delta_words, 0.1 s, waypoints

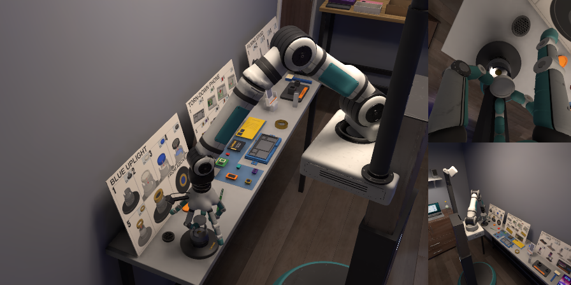R -42 1067 1051, 0 100 1, 65 -1 76, 41, tips 0 -30 132, 102 -33 138, 17 23 133, -16 21 132, -102 -33 138. Base. Camera 1166, 0 58 81, 100 0 0

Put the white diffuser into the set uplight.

R left 2 down 4 near 11 ccw 1 close 1t500501500i504498496m499500499r500500500l500500500 B500500500
